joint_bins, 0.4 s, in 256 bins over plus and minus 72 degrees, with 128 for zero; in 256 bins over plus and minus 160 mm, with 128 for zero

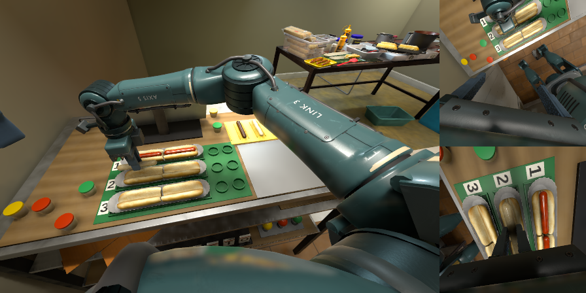R joints 94 -1 -101 64 -81 82 -12, 502 57 92, 0 -1 -100, 97 -22 0, 17. L joints 125 38 -82 104 -54 109 21, 351 140 374, 0 -1 -100, -80 -60 1, 110. Torso joints 405. Base. Head -24 44. Camera 104 -33 477, 66 -29 -70, -41 -91 0

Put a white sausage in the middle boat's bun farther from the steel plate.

126 127 127 126 127 126 127 34 128 128 128 128 128 128 128 255 128 128 128 128 128 128
